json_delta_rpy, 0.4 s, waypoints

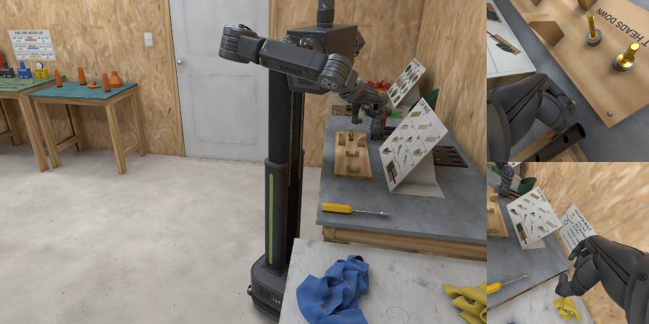R 380 -358 1253, 10 18 -98, 48 85 21, 19, tips 14 18 91, 14 61 92, 5 36 62, -8 34 55, -18 33 50. L 151 411 892, -21 43 -88, -38 79 48, 0, tips 17 -37 67, 15 -38 104, 5 -36 63, -8 -34 55, -19 -32 50. Base. Camera 713 -1316 1595, -57 70 -43, 78 62 -3

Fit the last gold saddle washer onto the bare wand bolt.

{"right": {"position": {"x": -0.7, "y": -0.4, "z": 0.1}, "rotation": {"roll": -0.1, "pitch": 0.3, "yaw": 0.2}, "thumb": {"thumb_x": 0.1, "thumb_y": -0.8, "thumb_z": -0.1}, "index": {"index_x": -0.1, "index_y": 0.9, "index_z": -0.1}, "middle": {"middle_x": 0.0, "middle_y": 0.2, "middle_z": -0.6}, "ring": {"ring_x": 0.0, "ring_y": -0.1, "ring_z": 0.0}, "little": {"little_x": 0.3, "little_y": 0.1, "little_z": -0.4}}, "left": {"position": {"x": 13.8, "y": -15.7, "z": -0.6}, "rotation": {"roll": -0.1, "pitch": -0.2, "yaw": -0.2}, "thumb": {"thumb_x": 0.0, "thumb_y": -0.2, "thumb_z": -0.3}, "index": {"index_x": -0.5, "index_y": -2.4, "index_z": 0.5}, "middle": {"middle_x": 0.0, "middle_y": 0.0, "middle_z": -0.1}, "ring": {"ring_x": 0.0, "ring_y": 0.9, "ring_z": 1.0}, "little": {"little_x": 0.6, "little_y": 0.0, "little_z": 0.7}}, "base": {"forward": 0.1, "left": -0.2, "turn_left": 0.0}}
